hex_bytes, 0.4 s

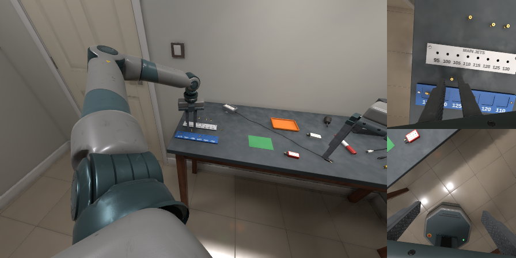R 416 332 228, 0 100 0, 54 0 -84, 128. L -13 544 676, 0 100 -1, 100 0 6, 26. Camera 583, 0 64 77, 100 0 0

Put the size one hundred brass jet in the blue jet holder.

8008008008008008000008258059157FC81C6C5CCD
